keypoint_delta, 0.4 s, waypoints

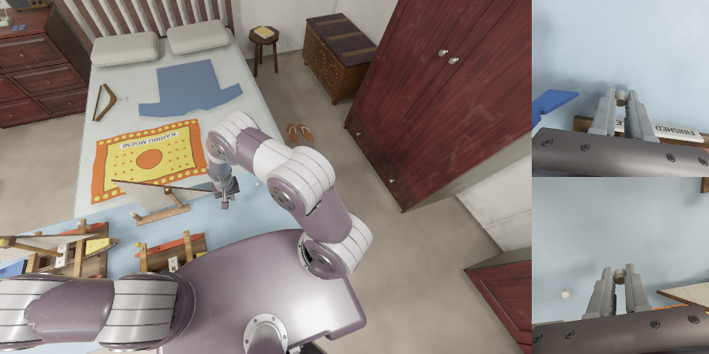R -148 811 367, 0 100 0, -95 0 -31, 17. L -646 881 -12, 0 100 -1, -95 0 -31, 17. Base. Head -18 60. Camera 910, 0 87 50, 100 0 0

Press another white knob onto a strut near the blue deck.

R413476414483501494515501505 L518377516517500507485500496 B500500500
